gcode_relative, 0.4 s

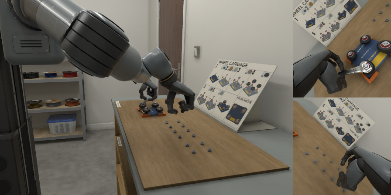R 509 -109 999, 0 0 -100, 98 19 0, 8, tips 17 29 108, 25 64 109, 6 43 75, -13 40 66. L 474 305 947, -13 5 -99, -97 18 14, 2, tips 16 -30 108, 25 -53 109, 6 -45 64, -14 -42 57. Base. Camera 243 -835 1243, 19 95 -23, 98 -19 0

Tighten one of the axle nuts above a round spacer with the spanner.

T1 G91 G1 X0.0 Y0.0 Z0.0 A0.0 B0.0 C0.0 S8.6
T2 G91 G1 X-4.4 Y4.5 Z-0.4 A0.4 B0.1 C2.5 S0.0
T2 M100 (thumb) -0.8 1.3 0.8
T2 M100 (index) 0.0 -2.1 1.2
M100 (base) 0.1 0.0 -0.1
